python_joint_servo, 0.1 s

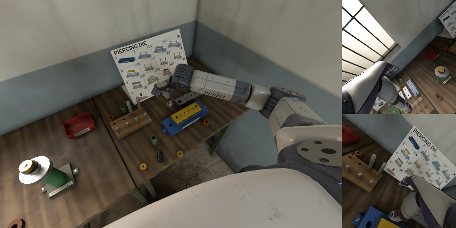R joints 48 48 -58 108 39 -68 45, 568 -196 985, -1 1 -100, 98 18 -1, 70, tips 15 4 125, 24 89 126, 7 89 125, -10 40 66, -21 39 60. L joints -1 87 58 103 92 -110 11, 358 515 1380, 0 0 -100, -100 0 0, 96, tips 15 12 123, 21 -106 124, 4 -106 125, -13 -107 122, -28 -104 102. Torso joints 810. Base. Head -24 53. Camera 118 -30 1513, 55 -24 -80, -41 -91 0
right.servo_j([0.831, 0.844, -1.020, 1.891, 0.688, -1.186, 0.780])
right.gripper.move(0.070)
right.move_thumb(0.015, 0.004, 0.125)
right.move_index(0.024, 0.089, 0.126)
right.move_middle(0.007, 0.089, 0.125)
right.move_ring(-0.010, 0.040, 0.066)
right.move_little(-0.021, 0.039, 0.060)
left.servo_j([-0.014, 1.512, 1.008, 1.796, 1.602, -1.921, 0.185])
left.gripper.move(0.096)
left.move_thumb(0.015, 0.012, 0.123)
left.move_index(0.021, -0.106, 0.124)
left.move_middle(0.004, -0.106, 0.125)
left.move_ring(-0.013, -0.107, 0.122)
left.move_little(-0.028, -0.104, 0.102)
torso.move(0.810)
base.move(0.000, 0.000, 0.000)
head.move(-0.420, 0.929)

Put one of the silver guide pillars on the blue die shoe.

right.servo_j([0.920, 0.668, -1.043, 1.773, 0.659, -1.262, 0.776])
right.move_ring(-0.010, 0.040, 0.065)
right.move_little(-0.021, 0.039, 0.059)
left.servo_j([-0.014, 1.509, 1.007, 1.797, 1.601, -1.919, 0.185])
